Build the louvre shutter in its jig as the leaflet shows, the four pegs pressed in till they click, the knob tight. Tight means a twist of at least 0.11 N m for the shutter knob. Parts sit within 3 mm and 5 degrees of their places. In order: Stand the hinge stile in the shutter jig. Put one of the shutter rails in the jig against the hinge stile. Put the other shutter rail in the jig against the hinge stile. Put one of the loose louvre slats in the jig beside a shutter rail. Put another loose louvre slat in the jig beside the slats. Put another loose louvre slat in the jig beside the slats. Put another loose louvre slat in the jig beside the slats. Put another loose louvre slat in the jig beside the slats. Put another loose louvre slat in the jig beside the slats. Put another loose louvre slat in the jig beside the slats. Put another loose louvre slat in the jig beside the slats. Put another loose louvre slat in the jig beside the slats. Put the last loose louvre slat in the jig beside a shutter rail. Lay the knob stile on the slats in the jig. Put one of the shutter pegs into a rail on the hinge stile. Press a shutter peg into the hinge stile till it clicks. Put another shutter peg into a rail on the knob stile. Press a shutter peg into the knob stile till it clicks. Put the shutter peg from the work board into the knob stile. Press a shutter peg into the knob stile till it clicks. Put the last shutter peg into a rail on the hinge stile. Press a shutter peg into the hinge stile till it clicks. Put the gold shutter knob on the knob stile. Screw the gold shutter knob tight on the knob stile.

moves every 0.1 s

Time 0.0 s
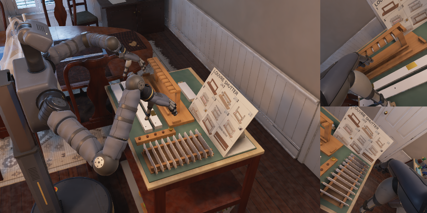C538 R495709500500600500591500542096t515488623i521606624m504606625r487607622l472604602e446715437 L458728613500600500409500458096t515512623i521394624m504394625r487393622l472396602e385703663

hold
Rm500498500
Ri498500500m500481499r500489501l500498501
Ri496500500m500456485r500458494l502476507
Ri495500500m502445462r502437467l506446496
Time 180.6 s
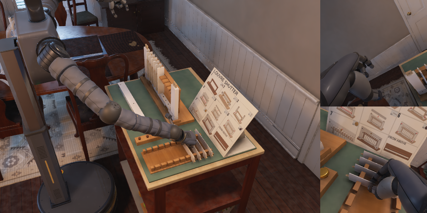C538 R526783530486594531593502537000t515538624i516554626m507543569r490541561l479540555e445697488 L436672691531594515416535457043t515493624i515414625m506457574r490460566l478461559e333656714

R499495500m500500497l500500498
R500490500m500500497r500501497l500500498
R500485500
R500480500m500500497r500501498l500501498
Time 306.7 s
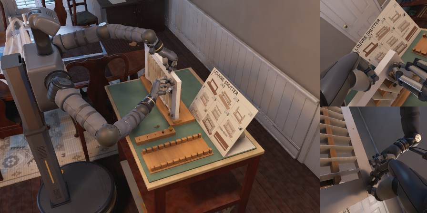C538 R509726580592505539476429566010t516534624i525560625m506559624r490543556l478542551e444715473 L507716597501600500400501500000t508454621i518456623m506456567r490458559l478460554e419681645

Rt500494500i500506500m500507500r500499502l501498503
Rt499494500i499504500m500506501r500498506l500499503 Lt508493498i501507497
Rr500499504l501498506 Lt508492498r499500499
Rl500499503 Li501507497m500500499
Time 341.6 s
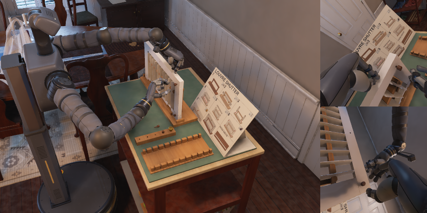C538 R503726574592505539475429566023t515528625i524566626m506566626r490540566l479539559e438713468 L515716597502600500401502514000t510455621i522455624m506456570r490459562l479460556e420684636

Lt505486494i502514493m500500497r500499497l500500498
Lt505486494i500511494
Lt506489496i501507496m500500497r500499497l501499498
Li503506497m500500497r500499497l501499498
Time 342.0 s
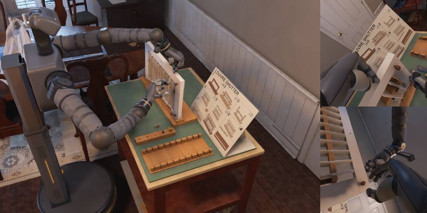C538 R504726574592505539476429566023t515528625i524566626m506566626r490540566l479539559e438713468 L515717597501600500401501514000t509449619i519464619m506456566r490458559l479460554e420685635

Li502505497
R504501501 Lt507491497m500499498r500499498l500499498
R505502502 Lt506491497i503505497
R505502502 Lt508492497i502505497m500499498
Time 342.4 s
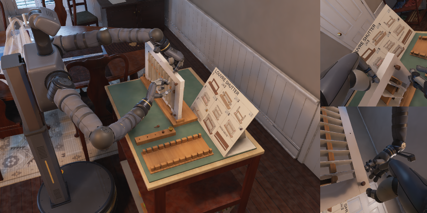C538 R504726574592505539476429566023t515528625i524566626m506566626r490540566l479539559e439713468 L515717597501600500401501514000t509448618i519464619m506455564r490457557l478458552e420685635

hold
hold
L502513501t508492498i501505498l500500499
L502507501t507496500i500501500m500501501l501500500
L502501501t507510504i498486505m500501505r499500503l501501503
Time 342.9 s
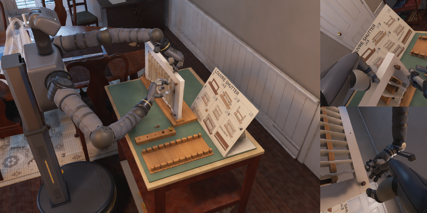C538 R504726574592505539476429566023t515528625i524566626m506566626r490540566l479539559e439714468 L515717597501600500401501514000t509448619i519464620m506455563r490457556l478458551e420685635

L503495501t504524505i496470506m500501506r500502505l501503505
L500490500t504527505i496468505m500500507r500503508l500502504
L494489497500498500500i496470506m500500506r500502506
L489494494500496500500t505513502i498486501m500501505r500501505l500500502e498491509
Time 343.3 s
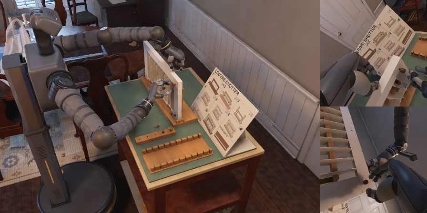C538 R505727574592505539476429567023t515528625i524566626m506566626r490540566l479539559e439713468 L515714597500600500401500513013t513472624i516434626m506456571r490460564l479461556e420683634

L489499494500496500500m500501504r500500502e498492511
L490501495500496500500m500500502l500500502e499497511
L494501497m500500501l500500502
L498501498
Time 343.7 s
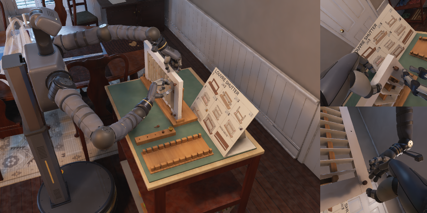C538 R505726574592505539476429567023t515528625i524566626m506566626r490540566l479539559e439713468 L511714594500600500400500507019t515477624i515430625m506456574r490460566l478461558e419681638

hold
hold
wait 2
R499500500
R497500499
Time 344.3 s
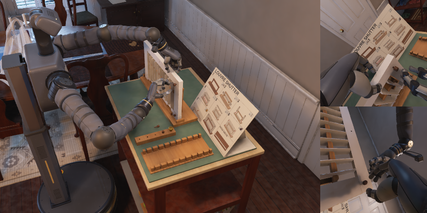C538 R505727574592505539476429567023t515528625i524566626m506566626r490540566l479539559e439713468 L511714594500600500400500507019t515477624i515430625m506456575r490460566l478461559e419681638

hold
hold
hold
L498503500
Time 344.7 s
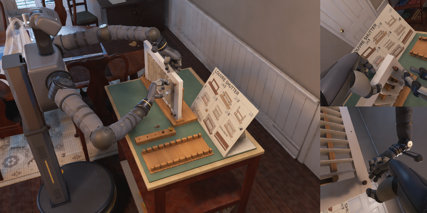C538 R504727574592505539476429567023t515528625i524566626m506566626r490540566l479539559e438713468 L511714594500600500400500507019t515477624i515430625m506456575r490460566l478461559e419681638

L496507500
L498510501500499500500
L501511501
L503514502
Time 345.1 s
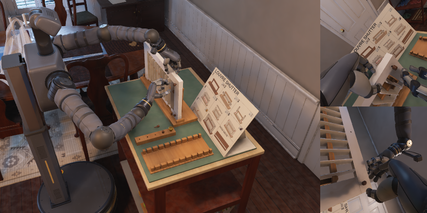C538 R504726574592505539476429567023t515528625i524566626m506566626r490540566l479539559e438713468 L511716594502600500400502507018t515477624i515431625m506456575r490460566l478461559e420682640

L504519503
L503520503i500498501
Li500496502
Li499495502
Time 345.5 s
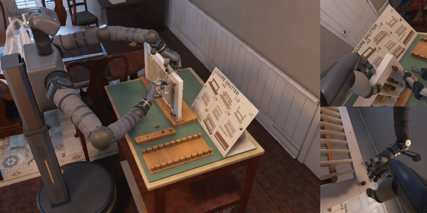C538 R503726574592505539476429567023t515528625i524566626m506566626r490540566l479539559e438713468 L511716594504600499400504507017t515477624i516433624m506456575r490460566l478461559e420683641

Li499495503
Li499494503
L502519502
R505502501 Li499494502
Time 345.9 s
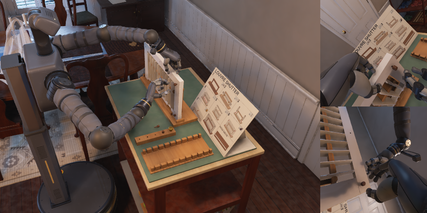C538 R503726574592505539475429566023t515528625i524566626m506566626r490540566l479539559e438713468 L511716595504600499400504507019t515477624i515430626m506457574r490460566l478461559e420683641

R507503501
R508503501
hold
hold
Li501500500
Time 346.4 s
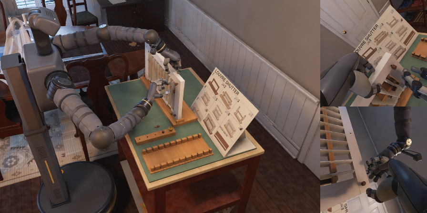C538 R504726574592505539475429566023t515528625i524566626m506566626r490540566l479539559e439714468 L511716595505600499400505507020t515477624i514427626m506457574r490460566l478461559e420683641

Li501501500
hold
R509504500 Li502502500
R518506499
R523507500 Li501502501
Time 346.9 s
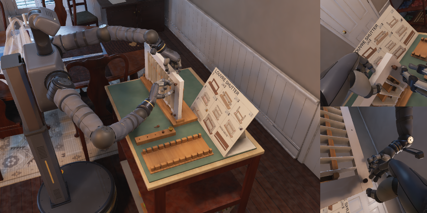C538 R508727573592504539476429567023t515528625i524566626m506566626r490540566l479539559e440714469 L511716595505600499400505507018t515477624i516431625m506457574r490460566l478461559e420683641

R520506503
R515504505
R511503504 Li500497502
R510503503 L500520500
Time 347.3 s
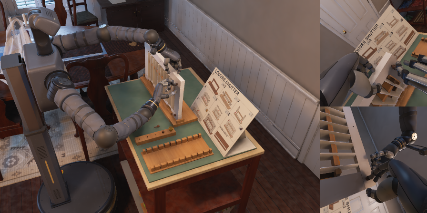C538 R512728575592504539475429566022t515528625i524565625m506566626r490540566l479539559e442715472 L511716595505600499400505506020t515477624i514427626m506457574r490460566l478461559e420683641

R510503503e505497504 L500520499i501502500
R510504502e504497503 L500520499i501504500
R510504502
Li502507499
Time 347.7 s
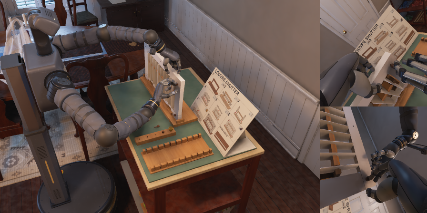C538 R513727575592504539475429566022t515528625i523564625m506566626r490540566l479539559e443715472 L511716595505600500400505506022t515477624i514424626m506457574r490460566l478461559e420683642

Ri500503501 Li502509499
Li503510499
R509505501 Li503511499
R510506501i501504501 Li503511499
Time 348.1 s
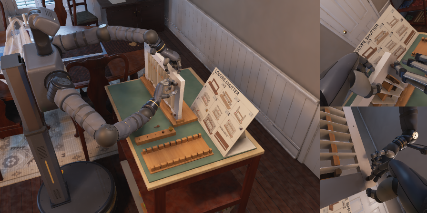C538 R513728575592504540475429566022t515528625i523565625m506566626r490540566l479539559e443715472 L511716595505600500400505506021t515477624i514425626m506457574r490460566l478461559e420683642

R511507501 L501519498i503512499
R513508502 L500519498i503513499
R515508503 Li503514499
R515507504i501501501 L500519498i503516498
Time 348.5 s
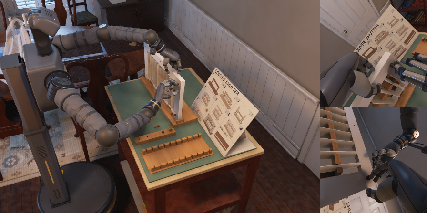C538 R514728575592503540474429566023t515528625i523567625m506566626r490540566l479539559e443715473 L511716595505600500400505506022t515477624i515424626m506457574r490460566l478461559e420683642

R516508503 Li503517498
Li503519497
R512507502 Li503520497
R506504501i501501501 L504520499i503521496
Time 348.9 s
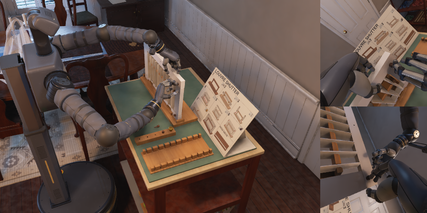C538 R514728575592503540474429565023t515528625i524567626m506566626r490540566l479539559e444716473 L511716595505600500400505506021t515477624i514426626m506457574r490460566l478461559e420683642

R499502499 Li504521496
R493501497i501500501 L502520500i503520496
R487500496
R484498498 Li501508499
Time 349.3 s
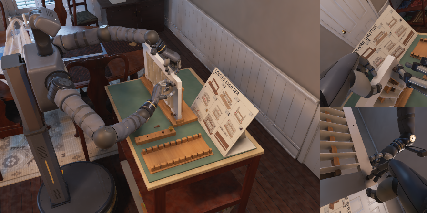C538 R509728573592504539475429566023t515528625i525567627m506566626r490540566l479539559e441714470 L512717594504600499400504507011t515477624i518446621m506457574r490460566l478461559e420683641

R486498501 Li500501501
R493500503i499499499 Li498493504
Lt499499500i498489505
L501516504t498499500i497485506
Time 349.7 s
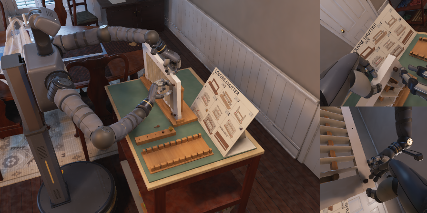C538 R505727574592505539476429566023t515528625i524566626m506566626r490540566l479539559e439714469 L511717594502600499400502507010t516477625i518448620m506457574r490460566l478461559e420683640

Li496481506
Li496478506
Li496476506
R502502501 Lt501500500i497479504
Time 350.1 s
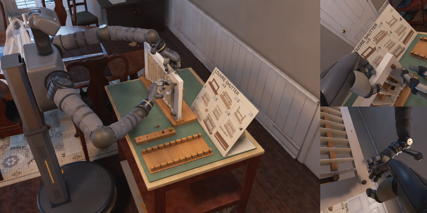C538 R505727574592505539475430567023t515528625i524566626m506566626r490540566l479539559e439714469 L511716595503600499400503507016t514477624i515435625m506456575r490460566l478461559e420683641

Li497480503
R504503500 Li498483502
hold
Li499487501
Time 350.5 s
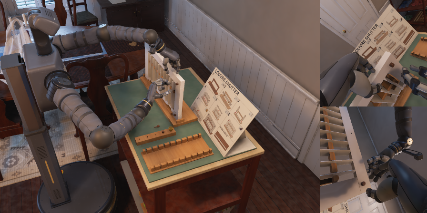C538 R504727574592504539475430567023t515528625i524566626m506566626r490540566l479539559e439714469 L510716595504600499400504506019t515477624i514429626m506456575r490460566l478461559e419683642

L505521499
R500503498 Li500488500
R494502496500500502500
R497501497502503507500
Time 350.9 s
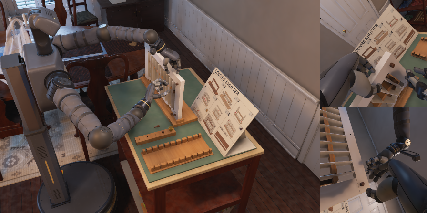C538 R502727573592506538477429566023t515528625i524566626m506566626r490540566l479539559e438713467 L511716595504600500400504506019t515477624i514430625m506456575r490460566l478461559e420683641

R502499501503506514500
R506497504503507517500
R508495504504508518500
R510495505504508518500 Li501488502
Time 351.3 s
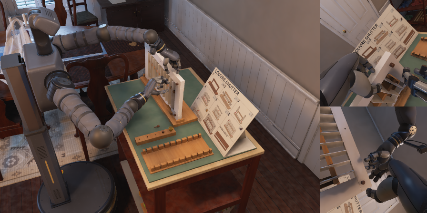C538 R502725574592527529503423564023t515528625i524566626m506566626r490540566l479539559e438712468 L511716595504600500400504506019t515477624i514429625m506456575r490460566l478461559e420683641

R511495506504508517500
R509498504502505512500
R506502501
hold
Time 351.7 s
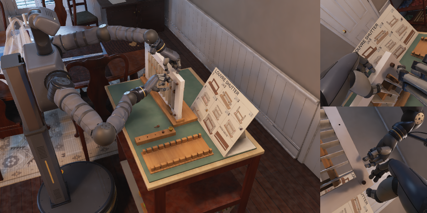C538 R503723575589539524517423561023t515528625i524566626m506566626r490540566l479539559e441711470 L511716595504600500400504506019t515477624i515429625m506456575r490460566l478461559e420683641

hold
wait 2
R506504499
R508504498
Li500488503
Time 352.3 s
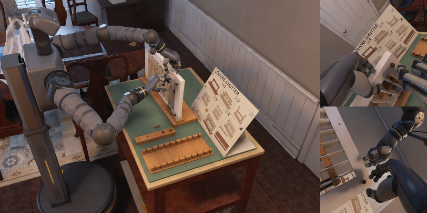C538 R504724575589538524517423561023t515528625i524566626m506566626r490540566l479539559e441711470 L511716595504600500400504506019t515477624i515429625m506456575r490460566l478461559e420683641

hold
L503520498i500488502
R506504499
Li500500499
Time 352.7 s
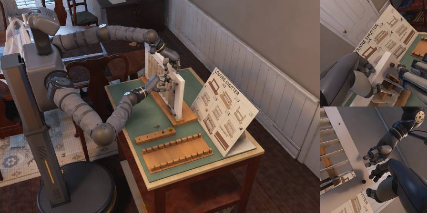C538 R504724575589538524517423561023t515528625i524566626m506566626r490540566l479539559e441711470 L510716595504600500400504506019t515477624i515429626m506457574r490460566l478461559e420683642

Lt500502501i500498500
Lt500511502i500487502
Lt499523501i499472501
Lt500530499i499465500
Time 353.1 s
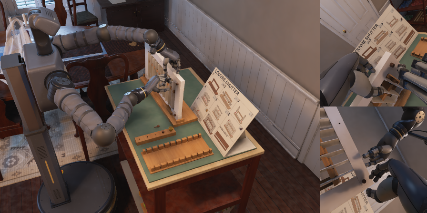C538 R504724575589538524517423561023t515528625i524566626m506566626r490540566l479539559e441711470 L510716595504600500400504506035t515492626i514428626m506457574r490460566l478461559e420683641

Lt500525497
Li501473497
Li502491497
Li501496499
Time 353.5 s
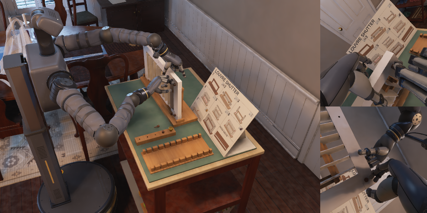C538 R507725574589539524517423561023t515528625i524566626m506566626r490540566l479539559e441711470 L513722595500600500400500507070t515511623i515396624m506457574r490460566l478461559e420685641

hold
hold
hold
R507500503501504508500e507495505 Lt500487502i500508502
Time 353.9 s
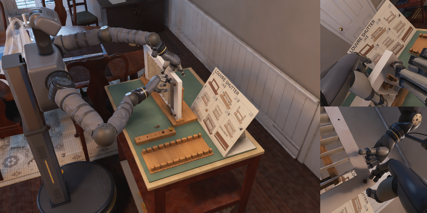C538 R506725575588540524519423561023t515528625i524566626m506566626r490540566l479539559e441711470 L511721595500600500400500507071t515512623i515395624m506457574r490460566l478461559e420684640

R509496506503507515500e513493511 L501500500t500484500i500511502
R506493507503507517500e513491511 L496491499t500486498i500512501
R504494505502507518500 L494483498t500491493i500512494
R503494500502507518500 L496481498t501489487i500511490
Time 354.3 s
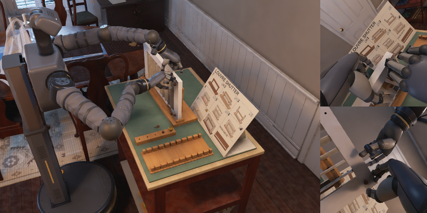C538 R508723577577561517544429555023t515528625i524566626m506566626r490540566l479539559e446707474 L510716594500600500400500507044t515493620i515412623m506457574r490460566l478461559e420683640

R501494495502506518500 L499482499t501489485i501512483
R497491491502506519500 L500479499t501488488i501510487
R492486488502506519500 L499477499500502500500t501488494i501510492
R486482485503507518500 L495486496499508499500t501490498i501510498e499492503
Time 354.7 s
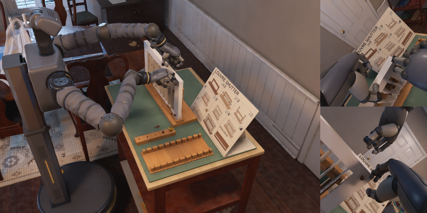C538 R506719572559580512567443548023t515528625i524566626m506566626r490540566l479539559e447702475 L510708593500600500400500509022t517478606i516426607m506457574r490460566l478461559e419679637

R482478482504507518500 L490501491498514498500t501490500i501512500e498497518
R478475480504507518500 L482516485497516497500i501505500e498503530
R477474479504507517500 L475529480496516496500i500505500e498513536
R481480482503506514500 L473538480496514497500t500503500i500503500e498520533
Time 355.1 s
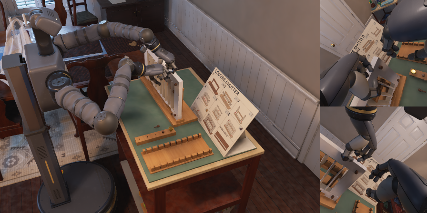C538 R496708563539591513584459537023t515528625i524566626m506566626r490540566l479539559e443696471 L502716586505600495405506532009t517470607i517435608m506457574r490460566l478461559e418680648

R487488487502505511500 L474543483497513498500t500502500
R494495493501503507500 L479547487499513499500t500499500
R498499498 L483550490500514499500t500500499i500502499
L487551491501515500500t500496498i501505498m500500498r500500498l501500499
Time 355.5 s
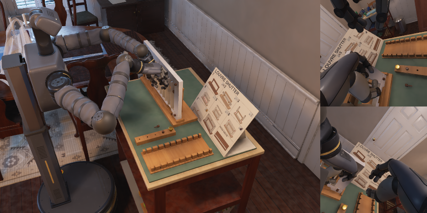C538 R493707560532594512588466533023t515528625i524566626m506566626r490540566l479539559e442694470 L493736580506600493414508550009t517471606i518437607m506457574r490460566l478461559e418692657

L489551491502516501500t500499500i500499500m499500500r500500501l501500501
L491550490502517501500i500498501r500500501
L493550489503518501500t500500501m500500501r500500501l500500501
L494550488503518501500
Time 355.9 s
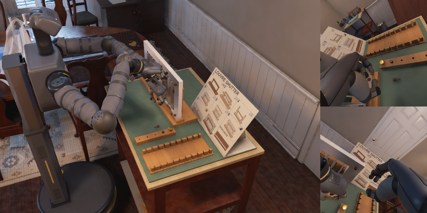C538 R493707561532594512588466533023t515528625i524566626m506566626r490540566l479539559e442694470 L489758576503600496430504571008t517469607i518437608m506457574r490460566l479461560e418706655

L495550486503518501500
L497550486503516501500
R500500500 L497549486502515501500
L497541490502510500500e498521479
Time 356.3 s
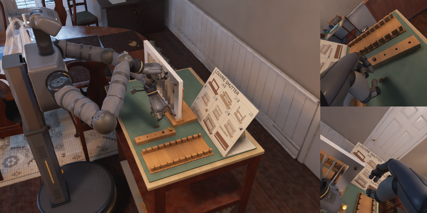C538 R493707561532594512588466533023t515528625i524566626m506566626r490540566l479539559e442694470 L488780570500600499448500585008t517469607i518436608m506457574r490460566l479461560e418720645

L498530494501505500500e499512485
L499516498e499508492
L500505500
hold
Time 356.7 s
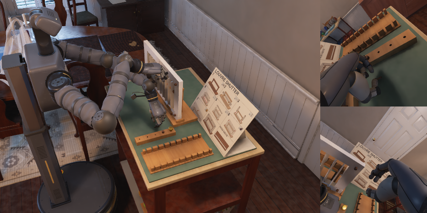C538 R493707561532594512588466533023t515528625i524566626m506566626r490540566l479539559e442694470 L488786569500600500450500587008t517469607i518436608m506457574r490460566l479461560e418724641

hold
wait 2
R499499500
R497498500
R496497500
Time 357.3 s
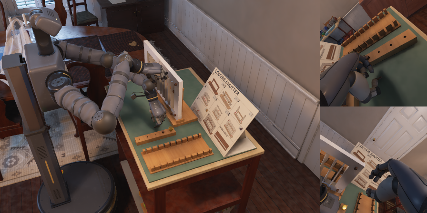C538 R493706561532594512588466533023t515528625i524566626m506566626r490540566l479539559e442694470 L488786569500600500450500587008t517469607i518436608m506457574r490460566l479461560e418724641

R497498500
hold
hold
L500507500500501500500
